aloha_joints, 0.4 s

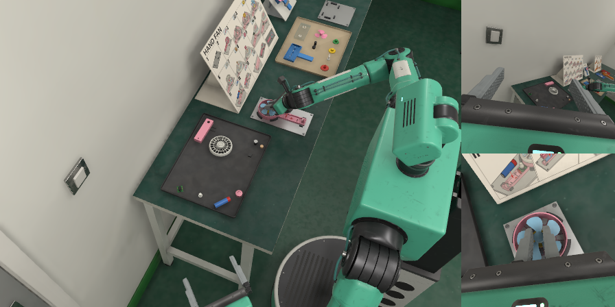R joints 11 67 -41 112 16 -54 -108, 543 -451 49, 64 -18 -74, -27 -96 0, 17. L joints 3 36 52 129 -74 80 -15, 415 418 475, 73 -68 -7, -67 -73 13, 110. Torso joints 716. Base. Camera 251 718 1526, 20 -50 -84, -92 -38 1
[0.050, 0.637, 0.910, 2.259, -1.288, 1.398, -0.267, 1.00, 0.199, 1.170, -0.720, 1.952, 0.277, -0.942, -1.884, 0.15, 0.716, 0.000, 0.000, 0.000]

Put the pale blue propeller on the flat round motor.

[0.050, 0.639, 0.914, 2.260, -1.284, 1.400, -0.264, 1.00, 0.207, 1.183, -0.720, 1.968, 0.304, -0.956, -1.891, 0.00, 0.716, 0.000, 0.000, 0.000]
